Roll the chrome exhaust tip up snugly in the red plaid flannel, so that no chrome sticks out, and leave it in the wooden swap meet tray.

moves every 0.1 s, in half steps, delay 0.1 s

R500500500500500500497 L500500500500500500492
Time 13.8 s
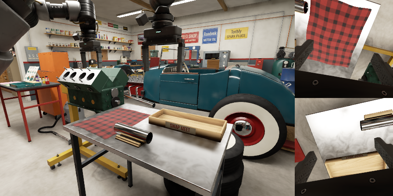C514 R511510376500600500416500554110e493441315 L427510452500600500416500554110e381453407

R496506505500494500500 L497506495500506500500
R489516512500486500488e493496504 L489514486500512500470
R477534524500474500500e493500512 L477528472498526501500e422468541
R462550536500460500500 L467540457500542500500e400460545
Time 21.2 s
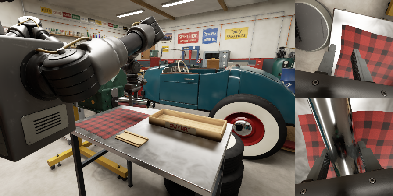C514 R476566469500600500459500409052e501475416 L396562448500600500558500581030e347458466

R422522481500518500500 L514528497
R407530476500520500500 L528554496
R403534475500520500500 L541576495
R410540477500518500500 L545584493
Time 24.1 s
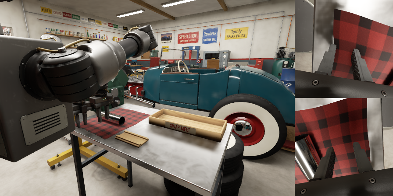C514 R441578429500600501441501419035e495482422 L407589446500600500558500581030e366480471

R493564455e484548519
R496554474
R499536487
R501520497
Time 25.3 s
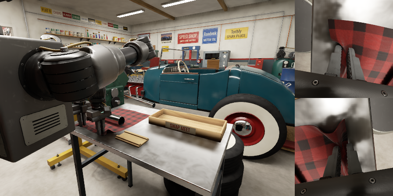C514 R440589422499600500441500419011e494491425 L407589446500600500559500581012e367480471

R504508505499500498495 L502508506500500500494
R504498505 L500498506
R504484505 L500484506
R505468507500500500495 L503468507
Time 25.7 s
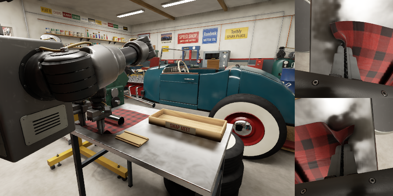C514 R441588424500600500441500419003e494490425 L408588447500600500559500581003e366480471

R504458505 L504458505
R503466503 L503466503
R503484501 L501484502
hold
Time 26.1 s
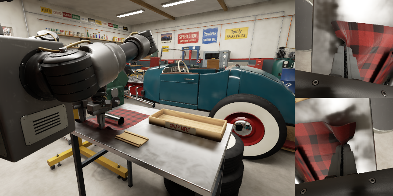C514 R442581424500600500441500419002e496484423 L409581448500600500559500581003e364475470

hold
hold
hold
hold
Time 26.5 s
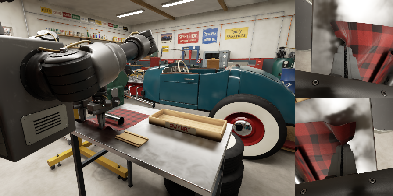C514 R442581424500600500441500419002e496484423 L409581448500600500559500581003e364475470

hold
R505486507 L505486507
R512468515 L510468515
R522444530 L520446529e490458485
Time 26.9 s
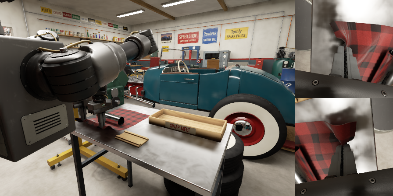C514 R443579426500600500441500419002e497482421 L410579450500600500559500581003e363473470

R530430540 L528432540e490450480
R535434546 L534434549
R537450550 L537448552
R541466557e515478479 L541466557
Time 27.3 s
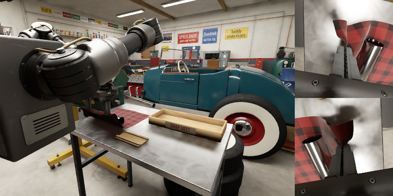C514 R449566435500600500441500419002e502473415 L416566459500600500559500581003e362465466

R545478562e511486485 L543478563
R545492562e509500495 L543492563
R541508557e505510502 L541506557
R539524551 L537522552
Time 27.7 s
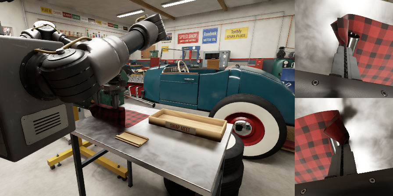C514 R458563447500600499441499419002e504472413 L425563471500600499559501581003e369466464

R536536548 L533534547
R533548547 L531548548
R531558542 L530558544
R521564526 L519562527
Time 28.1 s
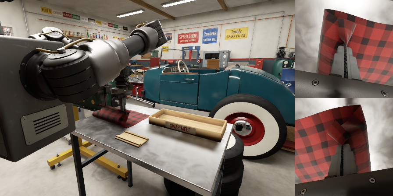C514 R465572457500600499441499419002e505479416 L432572481500600499559501581003e377476465

R503558503 L503556503
R478538470 L478536472e485510512
R459516443e499502503 L458516446e466486513
R449502430 L447504430
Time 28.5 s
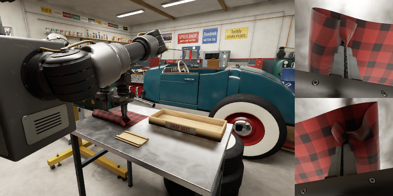C514 R462581453500600500441500419002e505484418 L429581477500600500559500581003e375479467

R449500430 L449498430
R453500434 L453500434
R458500441 L458502441
R467500453 L465500454
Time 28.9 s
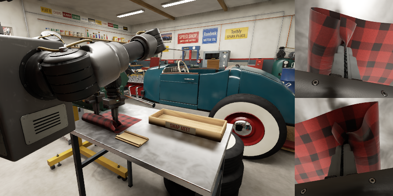C514 R453580440500600500441500419002e503484419 L420581464500600500559500581003e368476469

R476500466 L474500467
hold
R499502498500500500514 L499500498500500500513
R505502507 L505500507
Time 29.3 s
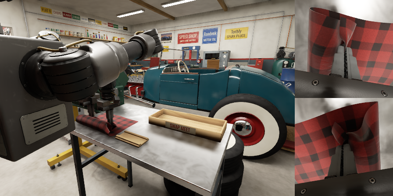C514 R450581436500600500441500419002e502484420 L416581459500600500558500581003e366476470

R507500508 L506500510
R509498512 L509500512
R512498515 L512500515
R517498521e504492494 L517498521e512496493
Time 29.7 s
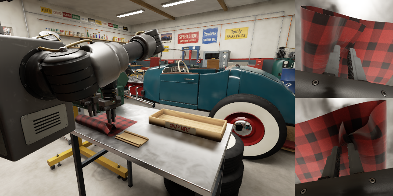C514 R452580438500600500441500419016e503484419 L418580462501600500558500581016e367476470

R519490527 L518488525
R511460522500496500500 L512458521
R495432508500488500508 L495428510500500500500
R462442491500466500500 L452426493
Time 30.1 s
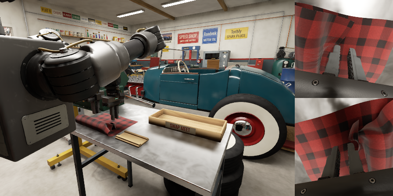C514 R454573442500600500444500417018e503478417 L420573466500600500559500581016e366471468

R431470477500444500513 L411440481
R415492473499430498500 L386454476e394452502
R411502474500428500504 L379462476e390456498
R413508476500436500500 L385466474e392464492
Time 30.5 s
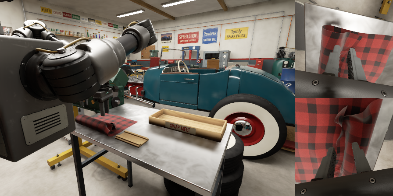C514 R438570437500600500486500401035e491474421 L400562462501600500559499581016e346461468

R419512478500448500500 L396468474e397472488
R435516487500470500500 L420476482e420480488
R455516496 L446486489
R478510500499498503500 L474494495
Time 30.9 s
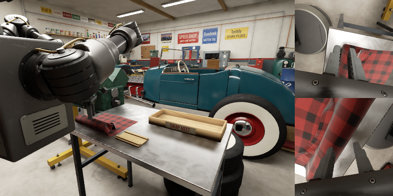C514 R424572434501600500511500401035e478476426 L383557458501600500559499581016e329456465

R496504500
hold
hold
hold
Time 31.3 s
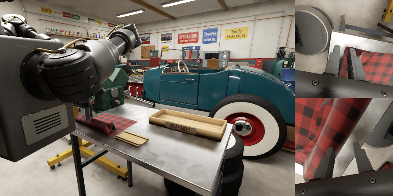C514 R424573434500600500511500401035e478477427 L382557458500600500559500581016e328456465

R501512504
R508524510
R521520526e509510501
R534508545
